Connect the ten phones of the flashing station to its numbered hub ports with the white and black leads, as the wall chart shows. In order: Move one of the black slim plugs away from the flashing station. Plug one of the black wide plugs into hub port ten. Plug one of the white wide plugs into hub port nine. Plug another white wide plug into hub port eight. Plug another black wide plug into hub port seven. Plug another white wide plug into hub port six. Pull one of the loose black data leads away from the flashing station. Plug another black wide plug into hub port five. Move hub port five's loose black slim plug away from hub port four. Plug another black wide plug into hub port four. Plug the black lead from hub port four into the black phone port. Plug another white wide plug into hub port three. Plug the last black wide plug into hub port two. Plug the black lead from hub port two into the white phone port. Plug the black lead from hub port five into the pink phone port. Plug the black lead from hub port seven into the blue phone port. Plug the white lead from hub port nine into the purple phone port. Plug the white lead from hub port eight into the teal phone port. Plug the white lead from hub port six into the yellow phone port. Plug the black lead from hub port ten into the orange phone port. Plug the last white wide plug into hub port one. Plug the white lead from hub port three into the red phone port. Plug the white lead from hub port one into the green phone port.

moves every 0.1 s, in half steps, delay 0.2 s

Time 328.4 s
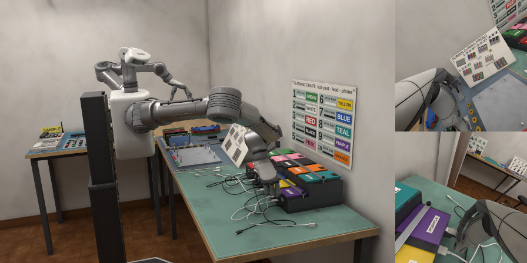C514 R569642546515597516510515402000t518539622i522553623m507548568r489547561e521543503 L471575746500600500403500475104t509510633i525388635m506387635r489387631e360523744

hold
R500498500
R494498499
R491498498
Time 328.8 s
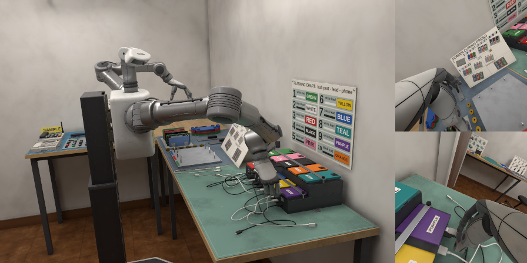C514 R569642546515597516510515402000t518539622i522553623m507548568r489547561e521543503 L470575746500600500403500475104t509510633i525388635m506387635r489387631e360523744

R489498496
hold
hold
hold
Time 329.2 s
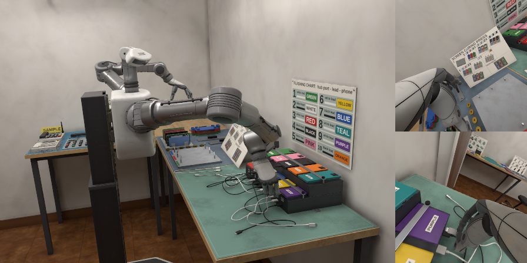C514 R568642546516597516510515402000t518539622i522553623m507548568r489547561e520543502 L471575746500600500403500475104t509510633i525388635m506387635r489387631e360523743

hold
hold
R498498499
hold
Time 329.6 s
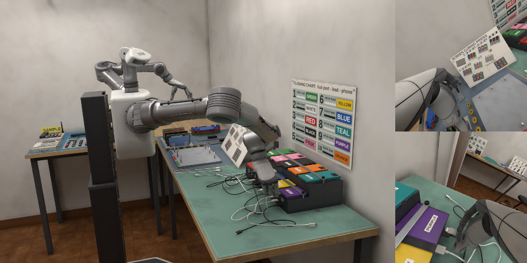C514 R568642546516597516510515402000t518539622i522553623m507548568r489547561e520543502 L471575746500600500403500475104t509510633i525388635m506387635r489387631e360523743

hold
R498500500492496494500
R500500500487494489500e518498523
R502500501490496492500
R504498501495500497500
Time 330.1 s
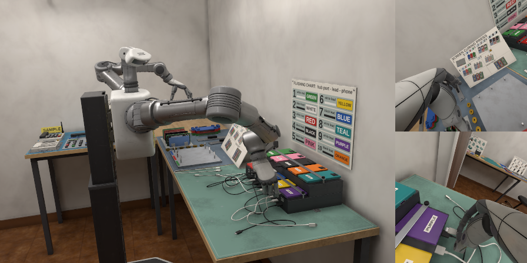C514 R568642545517597514512512401000t518539622i522553623m507548568r489547561e520543503 L471575746500600500403500475104t509510633i525388635m506387635r489387631e360523743

R504498501
R506500501
R506500501
R506498501
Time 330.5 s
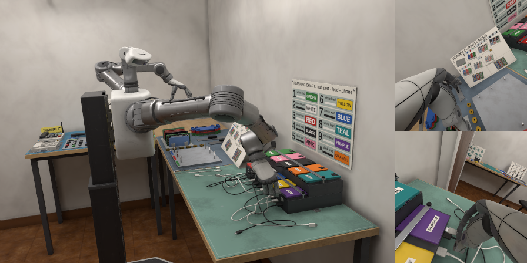C514 R569642546521597510513507401000t518539622i522553623m507548568r489547561e522542505 L471575746500600500403500475104t509510633i525388635m506387635r489387631e360523743

hold
hold
hold
hold
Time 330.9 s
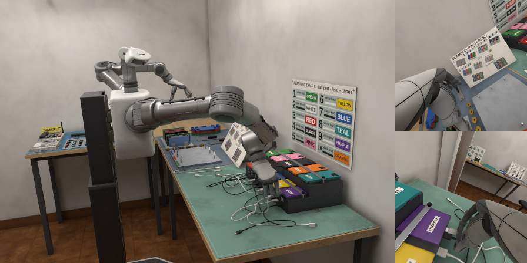C514 R569642546520597510513507401000t518539622i522553623m507548568r489547561e523542506 L470575746500600500403500475104t509510633i525388635m506387635r489387631e360523744

hold
R500498500
R494498499
R491498498
R489498496
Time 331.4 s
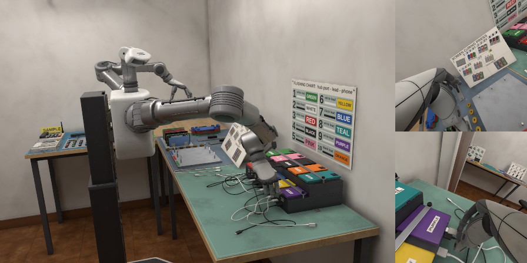C514 R569642546521597510513507401000t518539622i522553623m507548568r489547561e523542506 L471575746500600500403500475104t509510633i525388635m506387635r489387631e360523744

hold
hold
hold
hold
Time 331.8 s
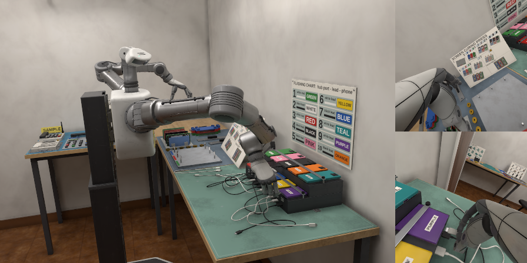C514 R568642546521597510513507401000t518539622i522553623m507548568r489547561e522542505 L471575746500600500403500475104t509510633i525388635m506387635r489387631e360523743

hold
hold
R498496500498500500500
R499494502498502499500
R503496503
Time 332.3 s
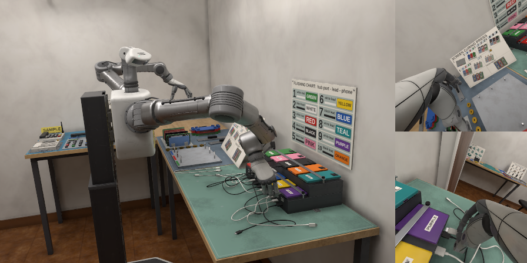C514 R568642546521597510513507401000t518539622i522553623m507548568r489547561e522542505 L471575746500600500403500475104t509510633i525388635m506387635r489387631e360523743

R504498501
R506500501
R506500501
R506498501
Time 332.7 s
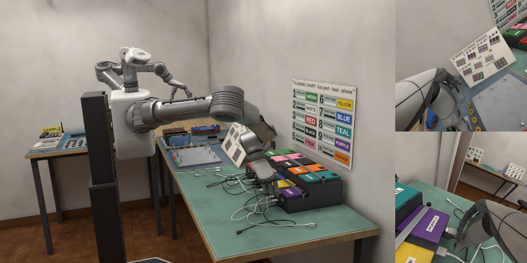C514 R569641546521597509513506401000t518539622i522553623m507548568r489547561e523542506 L471575746500600500403500475104t509510633i525388635m506387635r489387631e360523743

R506496501500500500500
R507498503
hold
hold
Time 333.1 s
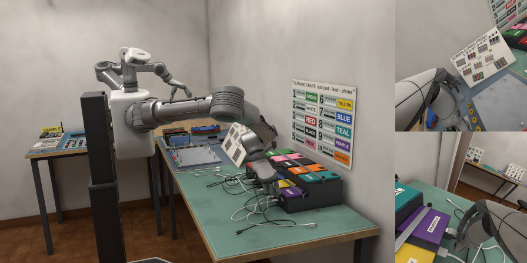C514 R569641546521597508512506401000t518539622i522553623m507548568r489547561e523542506 L470575746500600500403500475104t509510633i525388635m506387635r489387631e360523743

hold
hold
R500496500
R494498499
R491498498
